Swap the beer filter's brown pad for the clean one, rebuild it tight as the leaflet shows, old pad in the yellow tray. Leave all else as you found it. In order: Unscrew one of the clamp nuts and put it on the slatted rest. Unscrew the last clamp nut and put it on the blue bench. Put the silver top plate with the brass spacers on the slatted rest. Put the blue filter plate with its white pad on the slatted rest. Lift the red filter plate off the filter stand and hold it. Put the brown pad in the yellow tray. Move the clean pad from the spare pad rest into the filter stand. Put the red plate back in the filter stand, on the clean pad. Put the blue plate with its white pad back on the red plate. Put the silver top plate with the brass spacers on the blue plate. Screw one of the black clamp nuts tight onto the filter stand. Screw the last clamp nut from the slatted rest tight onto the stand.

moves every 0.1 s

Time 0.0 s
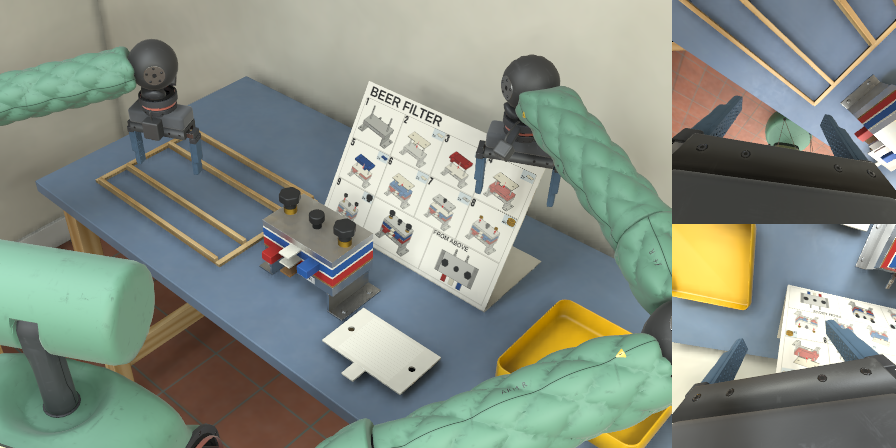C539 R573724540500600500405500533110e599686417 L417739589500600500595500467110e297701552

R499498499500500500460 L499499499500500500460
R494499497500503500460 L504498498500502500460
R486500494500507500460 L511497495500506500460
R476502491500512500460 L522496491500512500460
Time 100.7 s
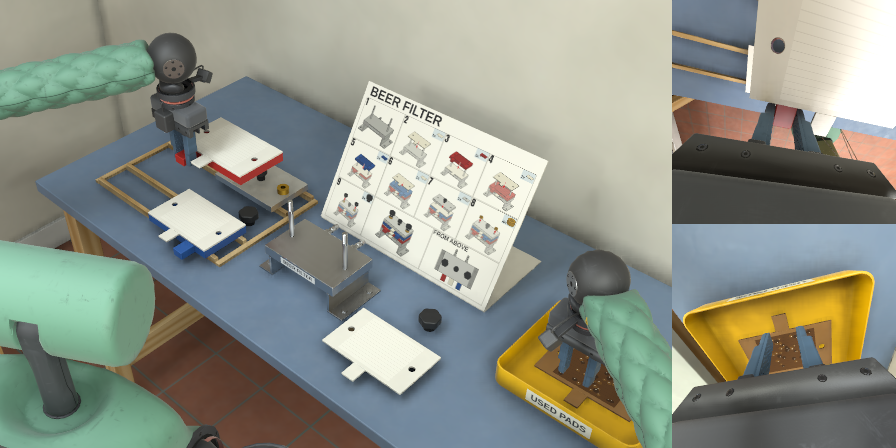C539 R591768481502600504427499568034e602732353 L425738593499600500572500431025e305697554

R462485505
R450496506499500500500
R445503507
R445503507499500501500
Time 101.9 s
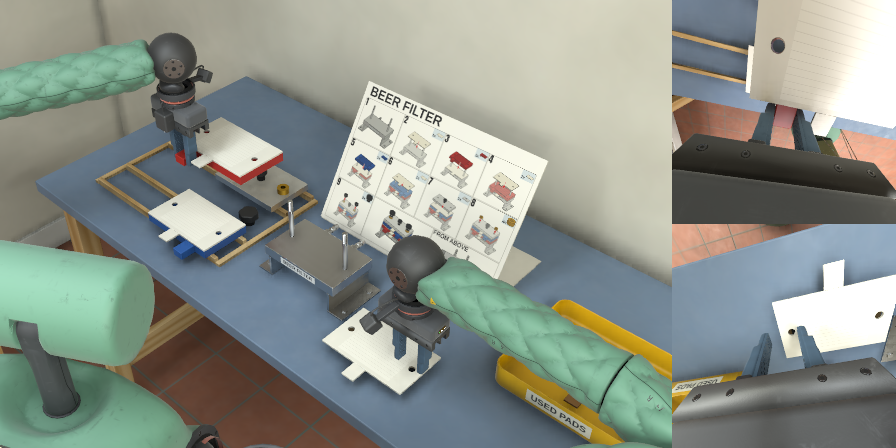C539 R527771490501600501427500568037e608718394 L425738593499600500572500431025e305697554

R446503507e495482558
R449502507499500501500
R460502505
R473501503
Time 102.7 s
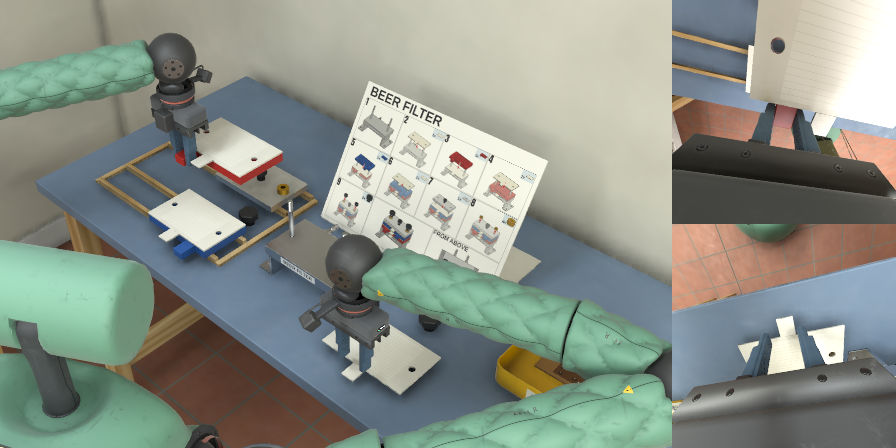C539 R503773493500600500427500568037e605711420 L424738593499600500572500431025e305697554

hold
hold
R500499500
hold
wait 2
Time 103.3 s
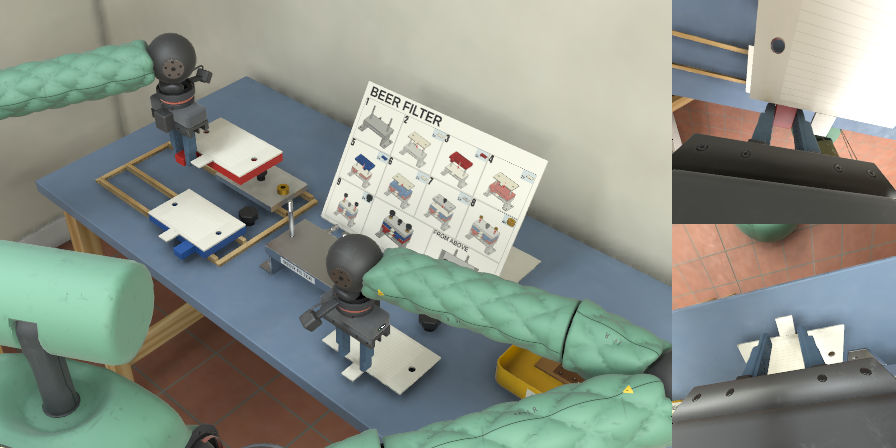C539 R504773494500600500427500568037e605711420 L424738593499600500572500431025e305697554

R498510500
R497520501500501500500
R498521501
R499515500e500504505
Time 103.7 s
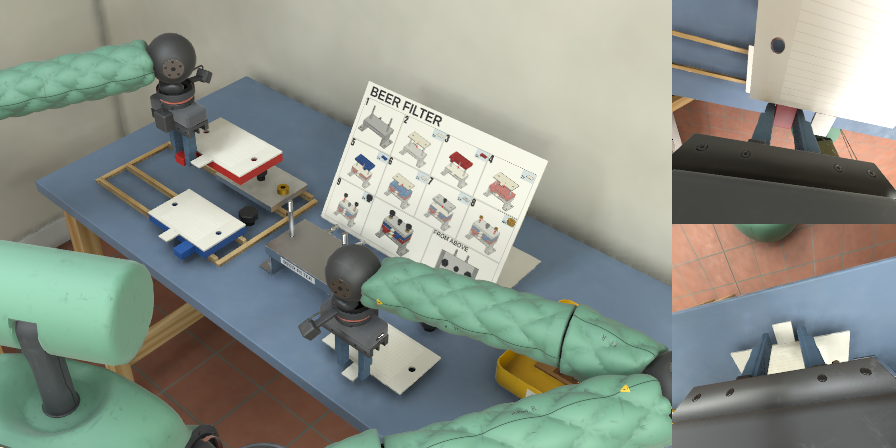C539 R503780494500600499428500569037e605714422 L424738593499600500572500431025e305697554

R499507499e499501504
hold
R499499499
hold
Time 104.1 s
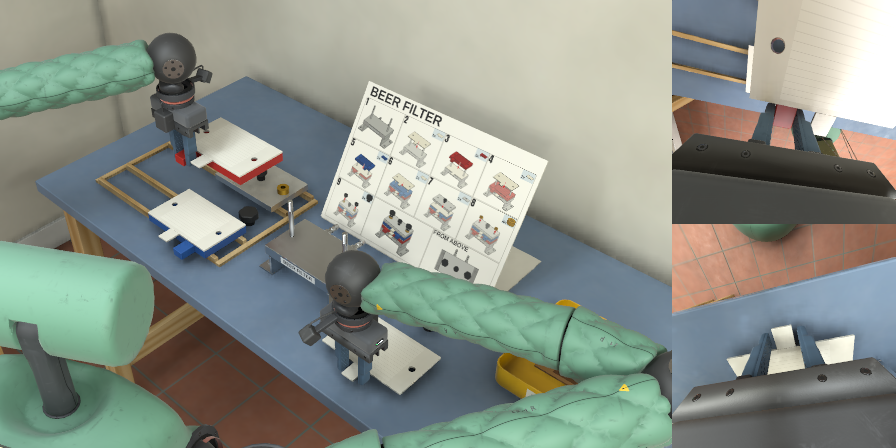C539 R503782494500600500428500569037e605714422 L424738593499600500572500431025e305697554

hold
hold
R499498499500500500477
hold
hold
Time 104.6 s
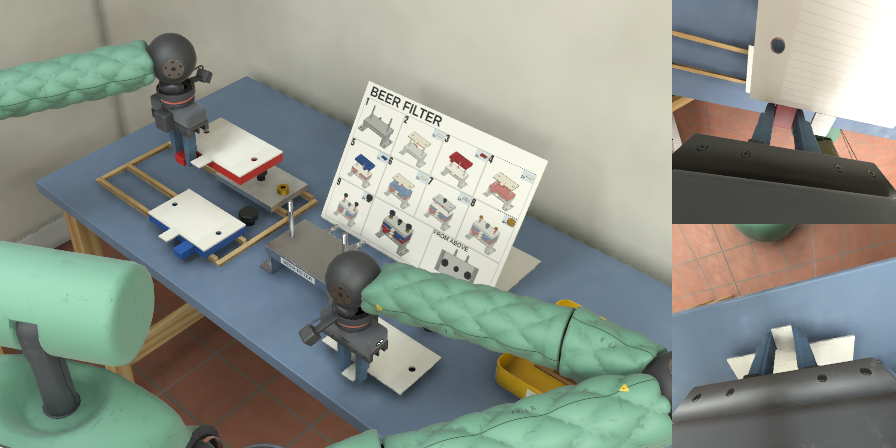C539 R503782494500600500428500569025e605714422 L424738593499600500572500431025e305697554

hold
R499495501
R498488502
R496476505
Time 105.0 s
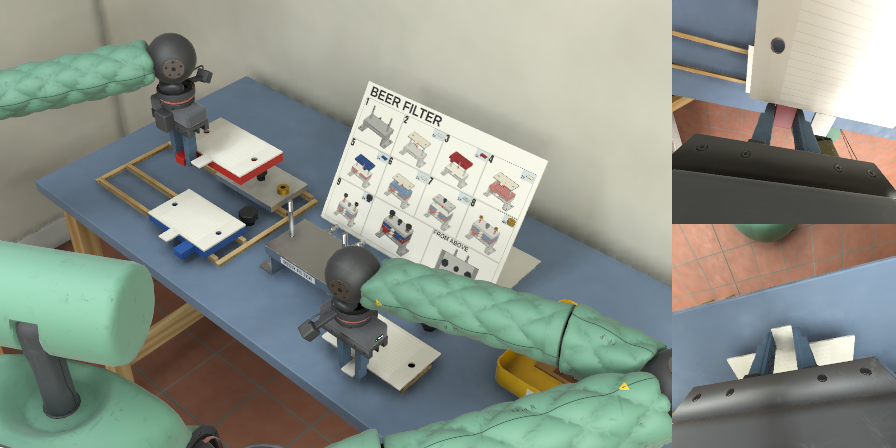C539 R503780495500600499428500569025e605713422 L425738593499600500572500431025e305697554

R494462509
R492453512e493476514
R492449513
R491447514
